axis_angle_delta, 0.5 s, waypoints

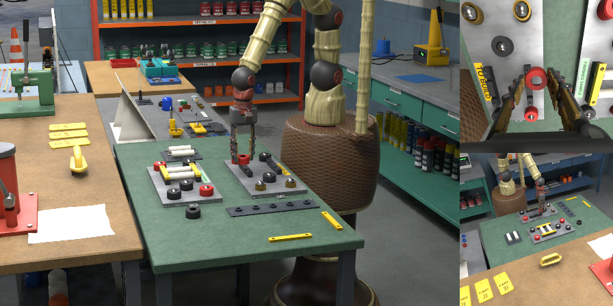R 440 187 92, 0 -1 -100, 100 -5 0, 46. Base. Camera 1176 2330 832, -29 -91 -31, -95 31 0

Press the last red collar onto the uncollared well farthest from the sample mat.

position: -11.4 13.0 -0.5; rotation: 0.82 0.57 -0.02 0.7; gripper: 3.8
base: 0.0 0.0 0.0
